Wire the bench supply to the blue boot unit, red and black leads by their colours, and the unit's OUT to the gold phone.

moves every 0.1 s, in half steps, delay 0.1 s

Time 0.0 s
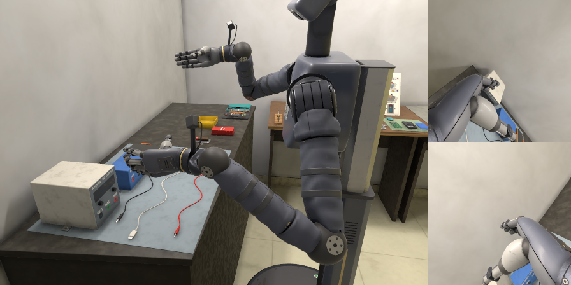C523 R473536544418506444445512582096t515488623i521606624m504606625r487607622l472604602e545585605 L454580435460505591590484541096t515512623i521394624m504394625r487393622l472396602e560621384

hold
R500494500 L500496500
R500482500e500484500 L500484500e500484500
R500468500e503468501 L500468500e502466499
R502456499e500456500 L502454499e497456499
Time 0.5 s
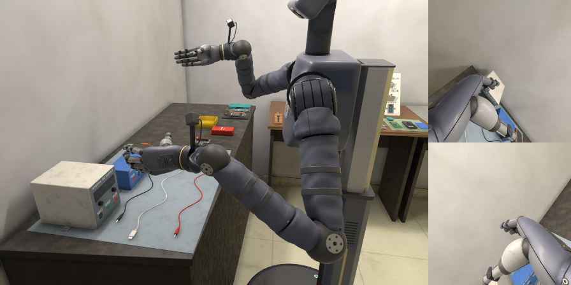C523 R472532544418506444445512582096t515488623i521606624m504606625r487607622l472604602e545581605 L454576435460505591590484541096t515512623i521394624m504394625r487393622l472396602e560617383

R502450499e495454498 L502450499e495458498
R500452500e495456498 L500452500e495458498
R498456501e497458499 L498456501e497460499
R500462500e503462501 L500460500e501460502
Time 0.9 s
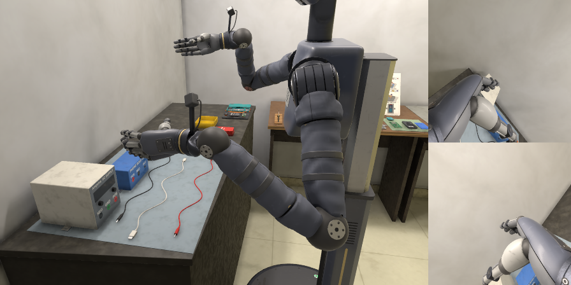C523 R472523544418506444445512582096t515488623i521606624m504606625r487607622l472604602e544574605 L454567435460505591590484541096t515512623i521394624m504394625r487393622l472396602e559610383

R502462499e503460501 L500462500e503460501
R503460501e500460500 L500460500e502460499
R501464502e503462501 L500464500e503460501
R500478500e510472502 L500476500e509466505
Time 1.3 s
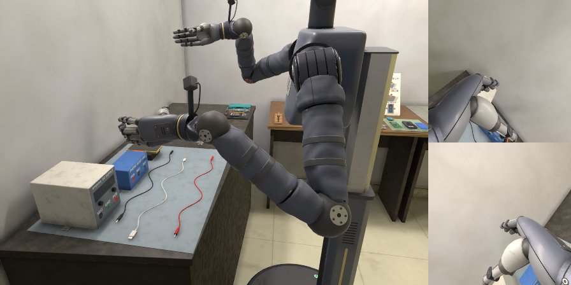C523 R473513544418506444445512582096t515488623i521606624m504606625r487607622l472604602e545563605 L454557435460505591590484541096t515512623i521394624m504394625r487393622l472396602e559599383

R500492500
hold
hold
hold
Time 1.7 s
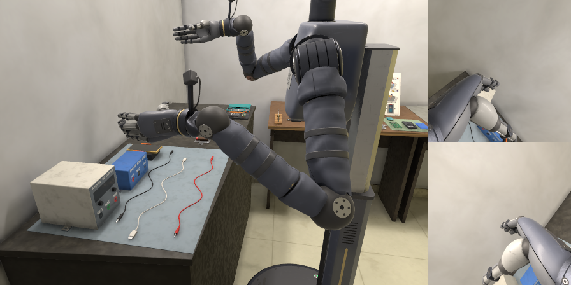C523 R473512544418506444445512582096t515488623i521606624m504606625r487607622l472604602e546561605 L454556435460505591590484541096t515512623i521394624m504394625r487393622l472396602e560597384

hold
B500500501
B500500507
B500500516
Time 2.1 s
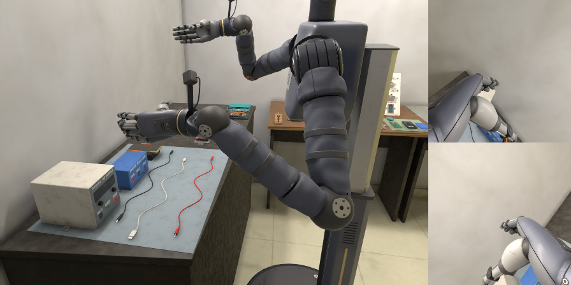C523 R472512543418506443444512582096t515488623i521606624m504606625r487607622l472604602e545561605 L455556434459505591590484541096t515512623i521394624m504394625r487393622l472396602e561597384

B500500526
R498500496 L501500497 B500500535
B500500544
R500498496 L503500496 B500500551
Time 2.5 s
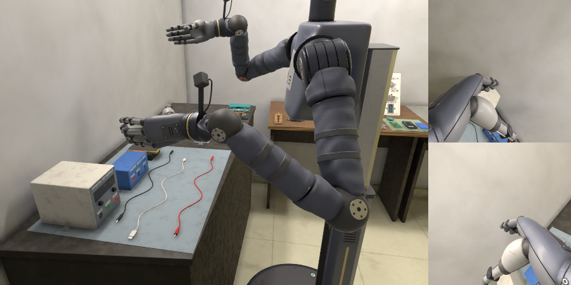C523 R466512531424506435436512576096t515488623i521606624m504606625r487607622l472604602e532561599 L460556421450505586585484550096t515512623i521394624m504394625r487393622l472396602e571597381

L501500497 B500500558
B500500564
R499500498 L501500497 B500500569
B500500573
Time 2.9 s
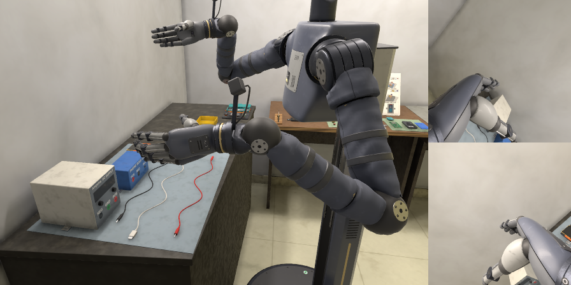C523 R460512509436506423424512564096t515488623i521606624m504606625r487607622l472604602e516561590 L472556400436505577576484563096t515512623i521394624m504394625r487393622l472396602e585597379

B500500576
B500500579
B500500580
B500500580
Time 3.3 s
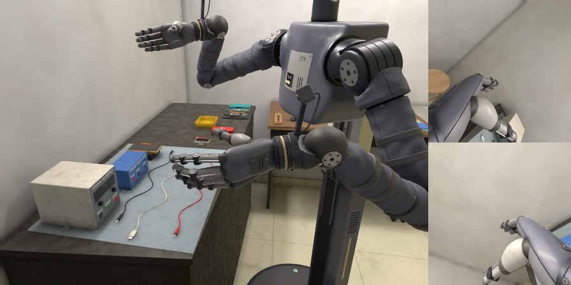C523 R457512474459506409410512542096t515488623i521606624m504606625r487607622l472604602e488561563 L499556371418505557556484581096t515512623i521394624m504394625r487393622l472396602e616597382

B500500579
B500500576
B500500573
B500500568
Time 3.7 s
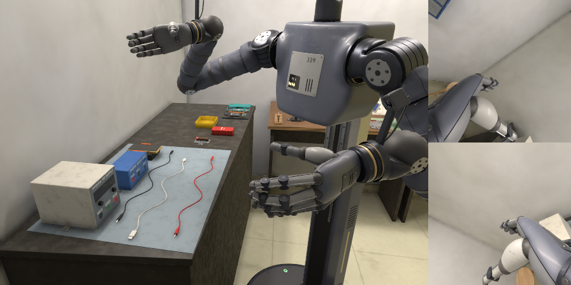C523 R463512443481506402403512520096t515488623i521606624m504606625r487607622l472604602e472561537 L527556352407505537536484592096t515512623i521394624m504394625r487393622l472396602e638597391

B500500563
B500500556
B500500550
R499500503 B500500542
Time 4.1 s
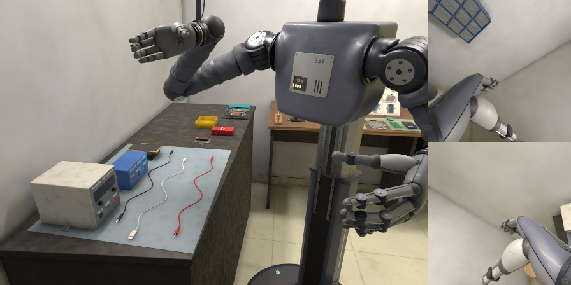C523 R472512421499506400401512502096t515488623i521606624m504606625r487607622l472604602e464561515 L551556343402505520519484597096t515512623i521394624m504394625r487393622l472396602e654597401

L496500502 B500500533
R499500503 B500500524
B500500515
R497500504 L496498502 B501500505
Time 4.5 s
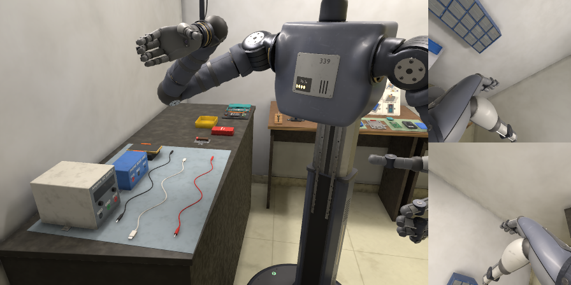C523 R477512411507506400401512494096t515488623i521606624m504606625r487607622l472604602e462561505 L562556341401505512511484598096t515512623i521394624m504394625r487393622l472396602e660597406

B506500489
L498500501 B514500470
R494502501 L495502498 B522499454
L489504496 B526499448
